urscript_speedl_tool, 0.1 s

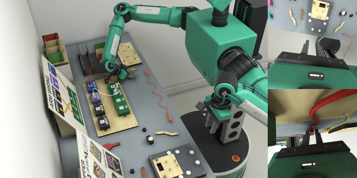R -73 1128 1376, 68 63 38, -49 0 87, 21. L 244 883 742, -13 99 -4, -31 -1 95, 25. Base. Camera 1143, -4 67 74, 100 6 0

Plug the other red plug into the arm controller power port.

speedl(in_tool([0.000, 0.000, 0.000, 0.00, 0.00, 0.00]), a=5) # right
rq_move(255) # right
speedl(in_tool([0.000, 0.000, 0.000, 0.00, 0.00, 0.00]), a=5) # left
rq_move(197) # left
set_base([0.000, 0.000, 0.00])
